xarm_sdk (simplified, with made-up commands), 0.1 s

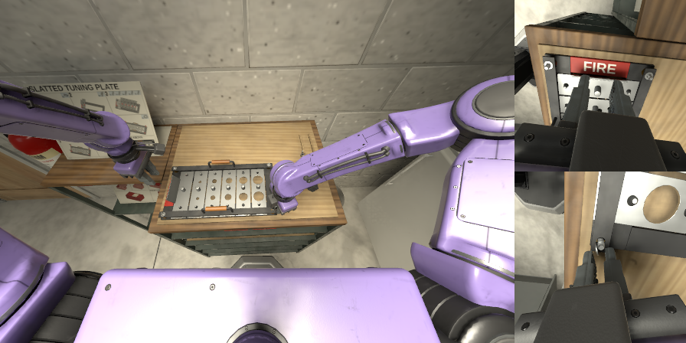R 332 -80 48, 0 0 -100, 93 37 0, 14. L 409 353 131, -1 0 -100, 100 -4 -1, 28. Base. Head 0 58. Camera 119 0 629, 53 0 -85, 0 -100 0
right.set_servo_cartesian([332.1, -79.7, 47.8, 179.9, 0.2, 111.9])
right.set_gripper_position(131)
left.set_servo_cartesian([409.1, 353.5, 130.5, -179.7, 0.0, 87.8])
left.set_gripper_position(256)
base.move(0.0, 0.0, 0.0)
head.move(-0.1, 58.0)

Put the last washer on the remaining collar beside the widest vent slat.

right.set_servo_cartesian([331.2, -79.6, 47.7, 179.9, 0.2, 111.9])
right.set_gripper_position(4)
left.set_servo_cartesian([409.2, 353.7, 130.4, -179.7, 0.1, 87.8])
